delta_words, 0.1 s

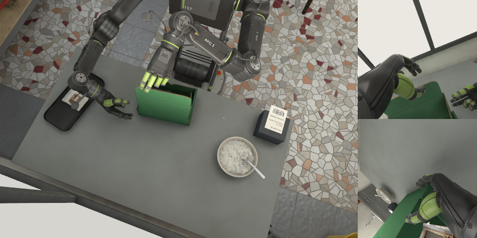R -172 1019 368, 98 -4 -21, -2 96 -27, 85, tips 15 -3 125, 24 97 125, 6 97 125, -10 40 66, -21 39 59. L -76 797 385, -38 86 -33, 20 43 88, 36, tips 15 -21 125, 24 -72 126, 6 -72 125, -10 -40 66, -21 -39 60. Base. Camera 1134, 4 95 31, 100 -4 0

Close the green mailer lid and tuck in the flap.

R right 18 down 3 near 7 tipaway 3 tipright 1 close 1t500500500i500500500m500499500r500499500l499500500 L away 1 tipaway 0 close 1t500500500i500500499m500500500r500500499l500500500 B500500500
